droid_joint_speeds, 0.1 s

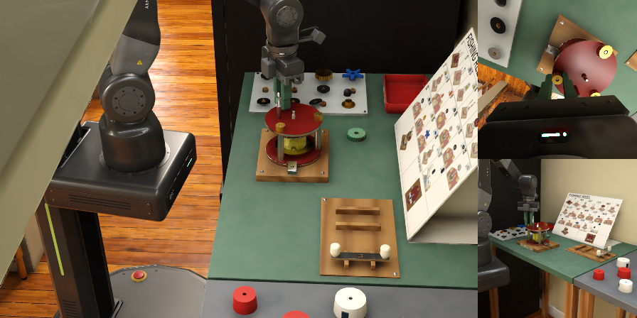R joints -30 19 109 0 52 168, 390 112 116, 0 -1 -100, 67 -75 0, 20. Torso joints 464. Base. Camera 729 -1367 1041, -24 78 -58, 96 26 -4

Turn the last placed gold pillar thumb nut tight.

[0.00, 0.00, 0.00, 0.00, 0.00, 0.00, 0.68, 0.000, 0.000, 0.000, 0.00]
